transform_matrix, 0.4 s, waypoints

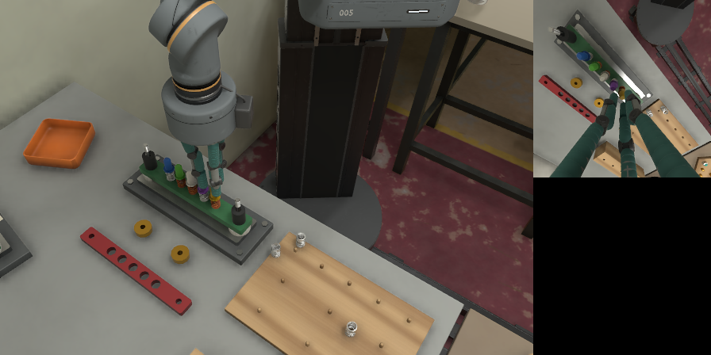R 434 -266 117, 0 1 -100, -79 62 1, 17. Base. Camera 940 -192 737, -64 2 -77, 3 100 0
matrix: -0.617 -0.787 -0.004 0.434 -0.787 0.617 0.006 -0.266 -0.002 0.007 -1.000 0.117; gripper: 0.017
base: 0.000 0.000 0.000

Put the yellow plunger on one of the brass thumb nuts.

matrix: -0.617 -0.787 -0.005 0.434 -0.787 0.617 0.007 -0.266 -0.003 0.008 -1.000 0.097
